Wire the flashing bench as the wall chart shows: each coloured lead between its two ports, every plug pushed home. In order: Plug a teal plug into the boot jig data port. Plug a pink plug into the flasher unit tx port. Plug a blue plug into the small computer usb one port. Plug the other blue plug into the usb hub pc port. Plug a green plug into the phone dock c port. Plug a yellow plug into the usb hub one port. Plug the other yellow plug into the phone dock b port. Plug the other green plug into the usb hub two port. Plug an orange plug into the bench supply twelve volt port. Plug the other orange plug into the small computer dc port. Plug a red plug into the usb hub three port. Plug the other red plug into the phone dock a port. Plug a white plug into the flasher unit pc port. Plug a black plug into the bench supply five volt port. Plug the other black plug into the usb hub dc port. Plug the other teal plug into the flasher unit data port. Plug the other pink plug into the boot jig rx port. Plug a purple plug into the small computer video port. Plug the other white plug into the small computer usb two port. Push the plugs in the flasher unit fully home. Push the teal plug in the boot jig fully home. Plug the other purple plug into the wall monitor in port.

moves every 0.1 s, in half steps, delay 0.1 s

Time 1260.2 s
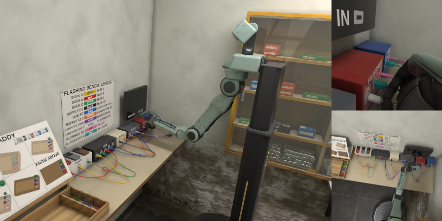C518 R474697718463584540547480586000t522546629i525563631m508553586r487549576e556660621

R491496505i502492495m500500496r500500497
R487494504t502509495m500500496r500501497
R485494505t503510495i502491494m500500496r500501497
R487496504i501490494m500500497r500501497
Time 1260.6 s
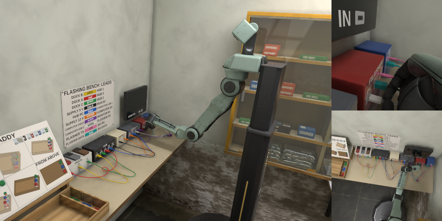C518 R473697719464584540547480586000t520546629i526563632m508553580r487549572e555659622

Rm500501497r500501497
hold
hold
R494498502t503509495i502491494r500501499
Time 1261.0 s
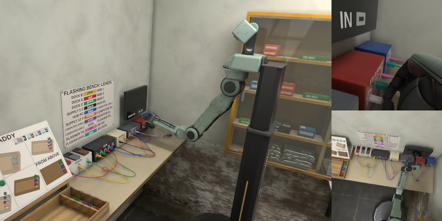C518 R473696719464584540547480586000t520546629i525564632m508554576r486551569e555659622

R500500500t503504497i501497496m500498503r500499503
R500500500t502498499i499505498m500499505r500499506
Rt502494500i499508499m500499511r500500508
Rt501493501i499509501m500500507r500499507
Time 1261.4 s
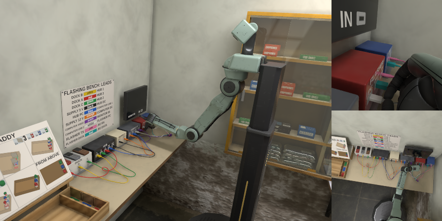C518 R473697718463584540547480586000t522546628i525566630m508552580r487550573e556659622

Rt500495501i499505501r500499506
R500498500t500499500i500501500m500500503
R501486496t500498500i500502500
R505472496m500500503
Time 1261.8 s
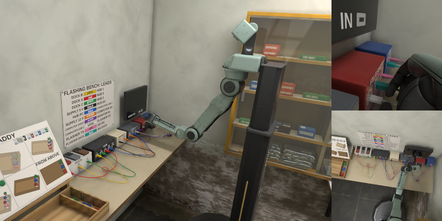C518 R473696718464584540547480586003t522540629i524573631m508552587r487549580e556659622

R522460517
R542454544
R551468566
R549490579498500501500
